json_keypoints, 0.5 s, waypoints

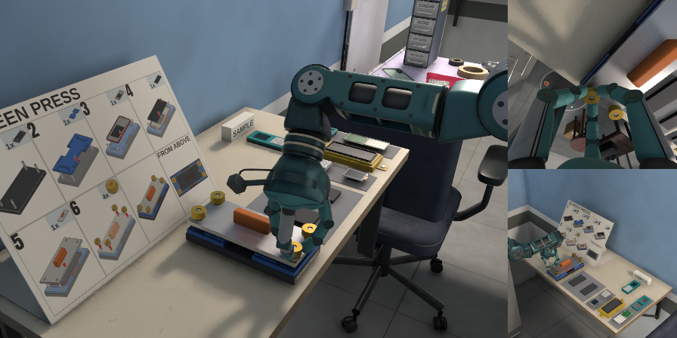R 475 182 903, 1 0 -100, 42 -91 0, 19, tips 0 -17 151, 14 8 151, -18 10 152. Base. Camera 80 675 1392, 61 -62 -49, -70 -71 3
{"arm": {"points": [474.4, 182.3, 1022.6, 466.7, 200.1, 902.6, 483.3, 164.5, 902.6], "thumb": [0.0, -17.5, 150.8], "index": [13.6, 7.8, 150.6], "middle": [-18.0, 10.4, 151.6]}, "base": [0.0, 0.0, 0.000]}

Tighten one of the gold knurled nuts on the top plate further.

{"arm": {"points": [472.0, 181.6, 1022.6, 473.0, 193.9, 902.6, 471.5, 169.4, 902.6], "thumb": [0.0, 8.6, 134.9], "index": [-15.6, -9.3, 127.6], "middle": [16.1, -11.7, 124.5]}, "base": [-0.1, 0.0, 0.000]}
